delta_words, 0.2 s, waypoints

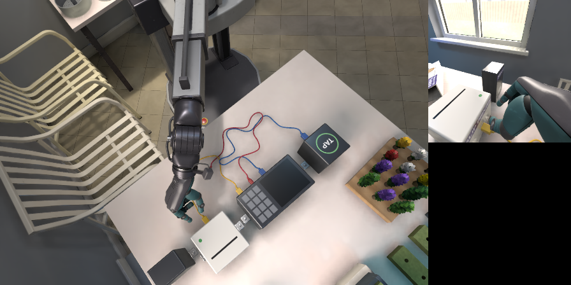R -139 779 61, 35 83 -42, -77 0 -64, 10, tips 15 27 122, 15 68 123, 6 37 87, -8 31 78, -18 32 70. Base. Camera 906, -10 94 33, 99 10 0

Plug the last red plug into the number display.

R right 1 down 1 away 2 cw 1 open 1t500500500i500501500m500500500r500500500l500500500 B500500500
